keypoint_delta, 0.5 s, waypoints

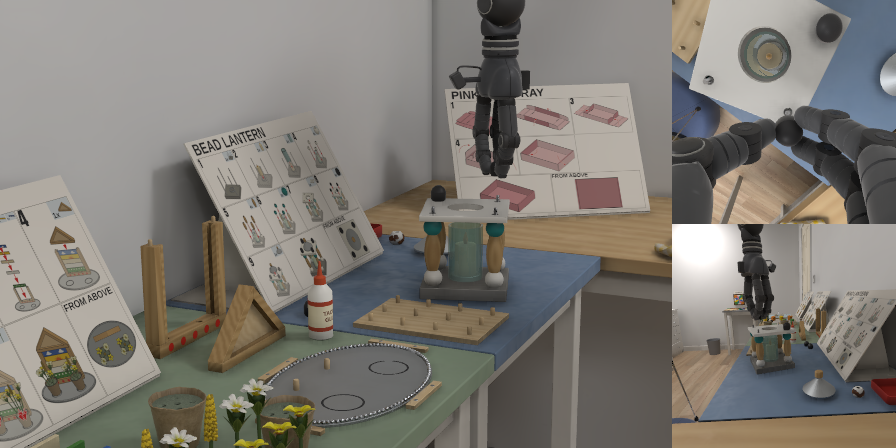R 265 330 1841, 0 100 -1, -17 1 99, 13, tips 0 -17 176, 15 18 178, -15 18 178. Base. Camera 538, 0 23 97, 100 2 0

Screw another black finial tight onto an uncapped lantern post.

R499521501499500512504500487t500513495i500490497m500488496 B500500500
